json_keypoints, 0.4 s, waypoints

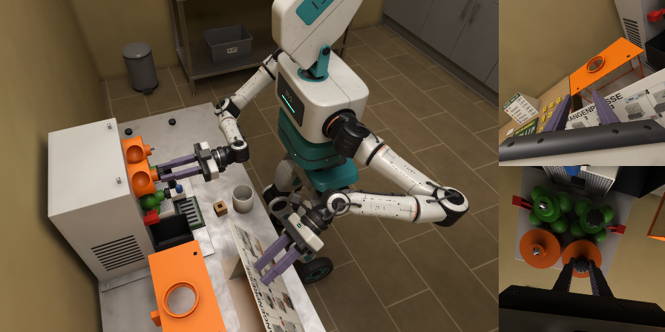R 613 84 361, 100 2 0, -2 99 -11, 34. L 435 494 349, 84 23 -50, -6 -86 -50, 52. Base. Camera 598 834 1190, -23 -62 -75, -94 34 0
{"right": {"points": [492.7, 82.0, 360.5, 613.1, 57.4, 363.7, 612.2, 110.8, 358.0]}, "left": {"points": [335.0, 466.4, 408.6, 433.2, 462.9, 330.8, 437.5, 525.3, 367.0]}, "base": [0.0, 0.0, 0.000]}

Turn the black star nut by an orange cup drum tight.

{"right": {"points": [492.6, 82.2, 362.7, 613.0, 60.4, 362.5, 612.2, 108.1, 363.9]}, "left": {"points": [334.6, 466.4, 408.6, 432.8, 462.9, 330.8, 437.2, 525.3, 367.0]}, "base": [0.0, -0.1, 0.000]}
